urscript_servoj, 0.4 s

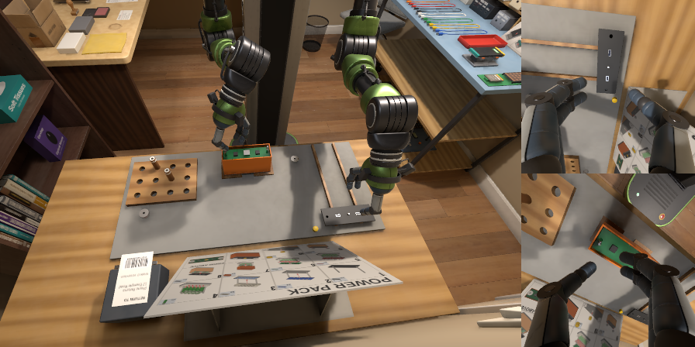R joints -13 -4 122 -36 -96 -127, 452 -201 162, 0 0 -100, -63 78 0, 33, tips 0 -26 145, 12 24 147, -12 25 147. L joints -11 22 86 -8 -68 -168, 655 121 144, 0 0 -100, 100 0 0, 59, tips 0 39 145, 12 -38 147, -12 -38 147. Torso joints 693. Base. Camera 906 -189 688, -54 9 -84, 12 99 3
servoj([-0.2295, -0.0650, 2.1256, -0.6212, -1.6797, -2.2168]) # right
rq_move(189) # right
set_thumb([0.000, -0.026, 0.145]) # right
set_index([0.012, 0.024, 0.147]) # right
set_middle([-0.012, 0.025, 0.147]) # right
servoj([-0.1961, 0.3781, 1.5005, -0.1382, -1.1902, -2.9391]) # left
rq_move(135) # left
set_thumb([0.000, 0.039, 0.145]) # left
set_index([0.012, -0.038, 0.147]) # left
set_middle([-0.012, -0.038, 0.147]) # left
set_torso([0.693])
set_base([0.000, 0.000, 0.0000])

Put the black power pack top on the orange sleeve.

set_thumb([0.000, -0.026, 0.146]) # right
set_middle([-0.012, 0.024, 0.147]) # right
servoj([-0.1913, 0.3528, 1.3261, -0.1498, -0.9911, -2.9119]) # left
rq_move(134) # left
